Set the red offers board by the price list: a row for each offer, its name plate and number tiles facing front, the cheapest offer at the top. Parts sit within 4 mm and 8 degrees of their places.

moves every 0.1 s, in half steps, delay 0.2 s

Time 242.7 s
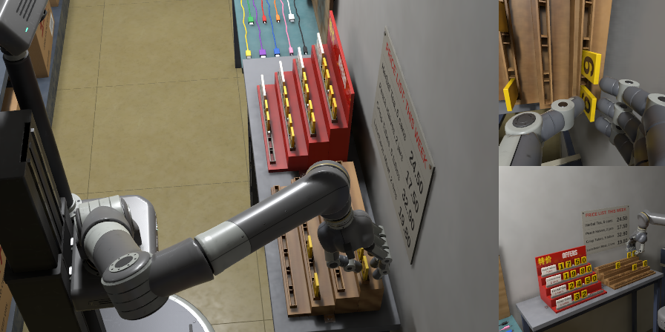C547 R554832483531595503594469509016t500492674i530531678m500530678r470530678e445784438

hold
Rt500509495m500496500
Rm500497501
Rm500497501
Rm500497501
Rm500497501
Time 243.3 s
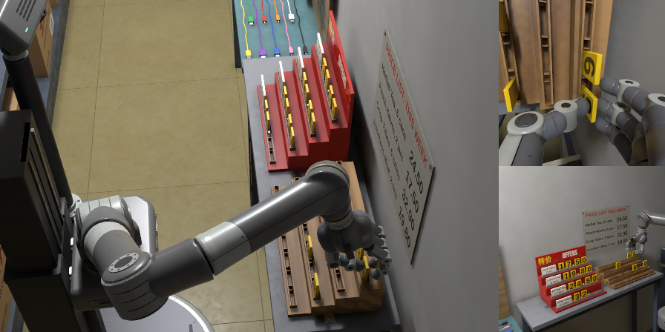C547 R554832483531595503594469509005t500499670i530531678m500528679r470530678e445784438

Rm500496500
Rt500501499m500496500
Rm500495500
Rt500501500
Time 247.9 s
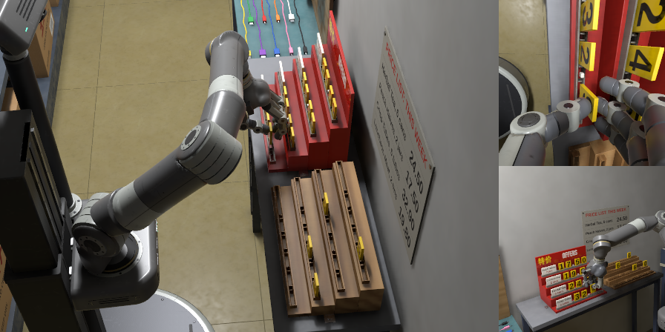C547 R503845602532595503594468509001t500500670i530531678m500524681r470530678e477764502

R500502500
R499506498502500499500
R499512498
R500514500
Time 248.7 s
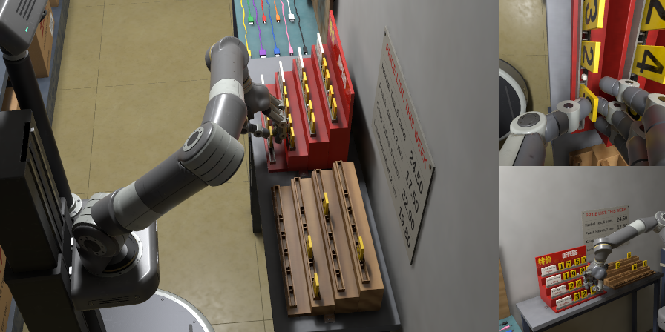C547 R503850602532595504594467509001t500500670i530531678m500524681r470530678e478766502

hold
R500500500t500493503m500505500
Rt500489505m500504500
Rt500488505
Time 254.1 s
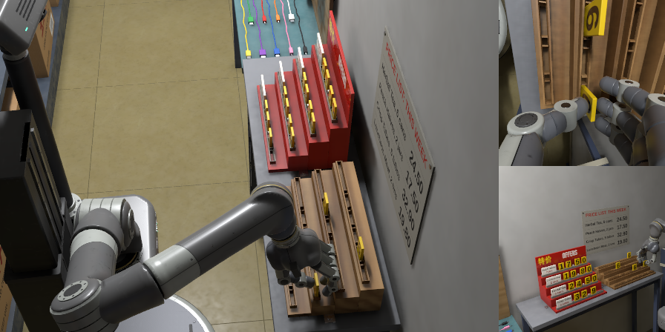C547 R528844481531595503595469509005t500499670i530531678m500528679r470530678e422791428

Rm500497501
Rm500496500
Rm500496500
Rt500500501m500496500
Rt500499501m500496500
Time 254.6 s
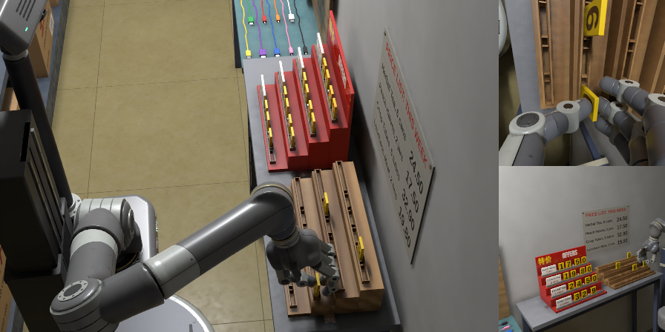C547 R528844481531595503595469509002t500500669i530531678m500525680r470530678e422791428

Rt500499502
Rt500498502
R500498500
R500490500
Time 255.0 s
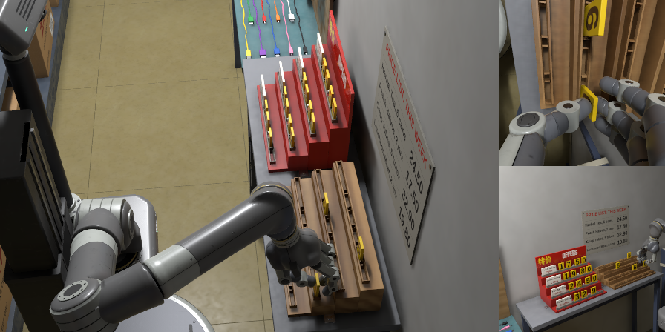C547 R528844481531595503595469509002t500499671i530531678m500524681r470530678e422791428

R498476501
R500458503
R499444508
R492436535e509468521
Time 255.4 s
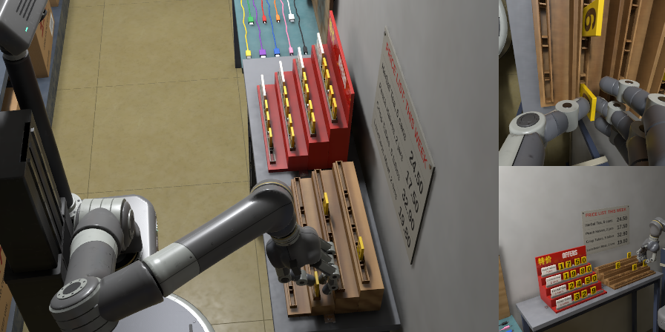C547 R527840481531595503595469509002t500498671i530531678m500523681r470530678e422788429

R485438564e520466525
R483458586e529468526
R480482599e533474525
R480498602e540480524
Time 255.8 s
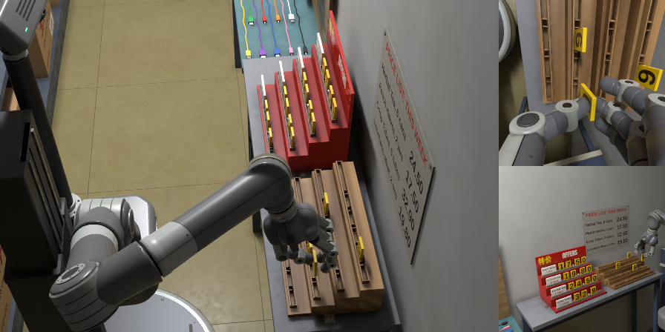C547 R525827491531595503595469509002t500498671i530531678m500523681r470530678e425781435

R478504603e543482524
R477510601e547484526
R478512600e551484531
R480512602e552482535
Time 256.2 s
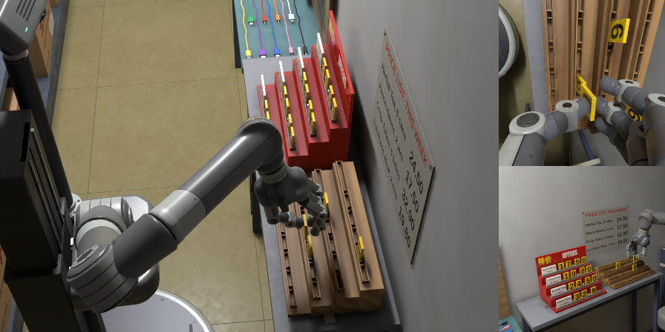C547 R520826514531595502595469509002t500498671i530531678m500523681r470530678e435776441

R478512603e553478542
R477512601502498499500e554478547
R478510600e553478552
R478512600e552478561
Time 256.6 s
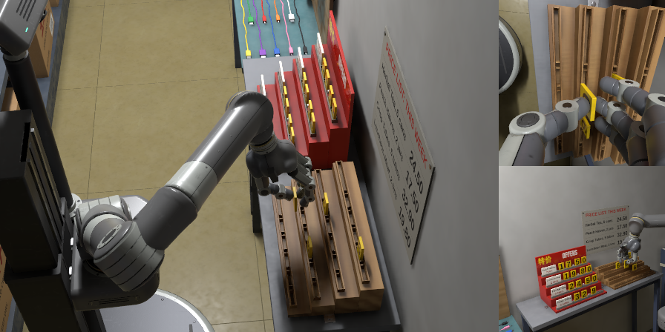C547 R515829537531595502595469509002t500498671i530531678m500523681r470530678e447770451

R478512600e550478568
R480512602502500499500e548478572
R480512602e545480577
R478518600e542482580
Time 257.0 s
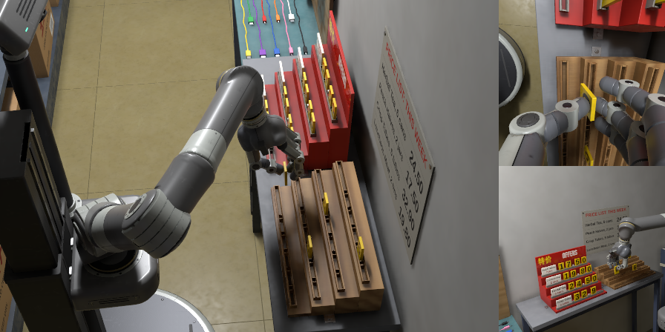C547 R511832559532595502594468509002t500498671i530531678m500523681r470530678e458764467

R479522597e539486579
R481530585e535492572
R486536568e532500559
R491536543
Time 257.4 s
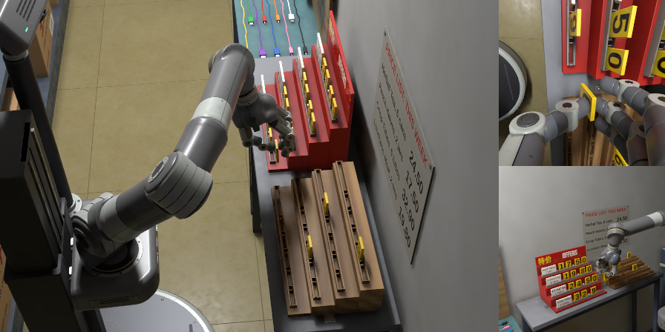C547 R506836581532595502594468509002t500498671i530531678m500523681r470530678e466761485

R498534523
R501526507
R500516503
hold
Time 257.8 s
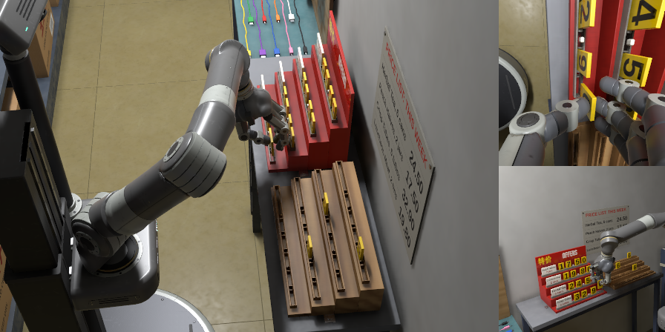C547 R504844590532595502594468509002t500498671i530531678m500523681r470530678e470762492

hold
R502500499
hold
hold
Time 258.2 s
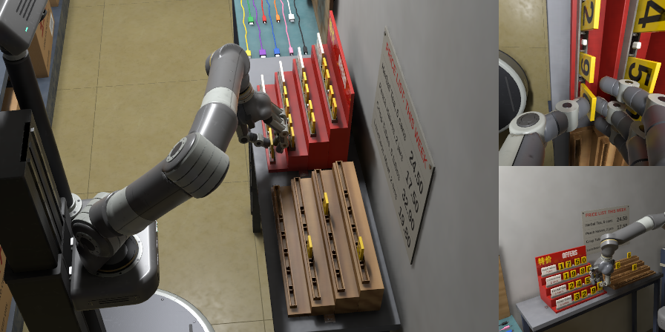C547 R504845590532595503594468509002t500498671i530531678m500523681r470530678e471762492

hold
R499500498
R499502498500500503500
R500508500
R502514499
R500518500
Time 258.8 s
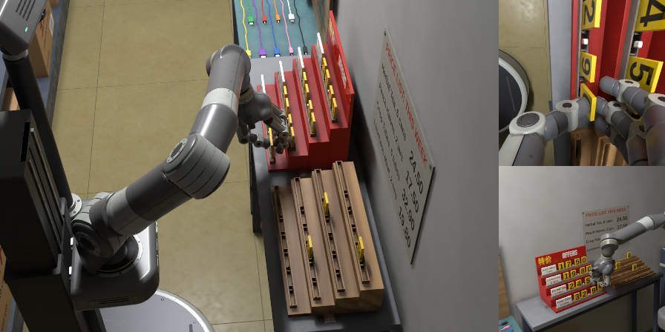C547 R504846590531595503595469509002t500498671i530531678m500523681r470530678e471762491

R500516500
R500510500
hold
hold
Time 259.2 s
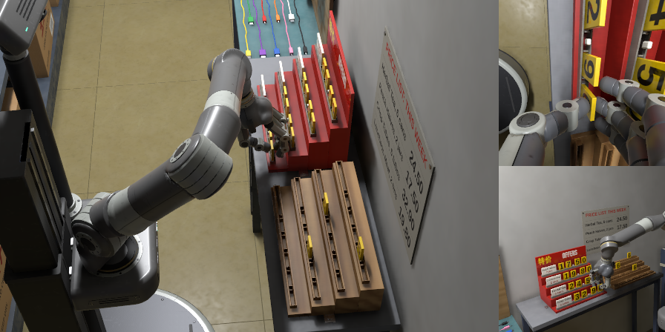C547 R504850590531595503595469509002t500498671i530531678m500523681r470530678e472763492

hold
R500500500t500493503m500505500
Rt500490505m500504500
Rt500489505
